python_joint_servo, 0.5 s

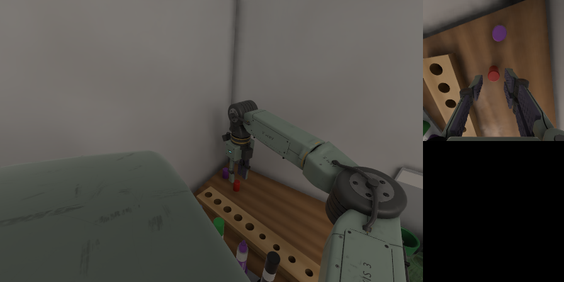R joints -24 100 -90 71 -80 93 -2, 542 537 873, 0 1 -100, 99 12 0, 39. Torso joints 611. Base. Camera 197 79 1363, 39 76 -52, 89 -46 0
arm.servo_j([-0.413, 1.748, -1.576, 1.234, -1.403, 1.619, -0.038])
arm.gripper.move(0.039)
torso.move(0.611)
base.move(0.000, 0.000, 0.000)

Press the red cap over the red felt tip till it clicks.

arm.servo_j([-0.408, 1.693, -1.618, 1.261, -1.443, 1.560, -0.025])
arm.gripper.move(0.032)
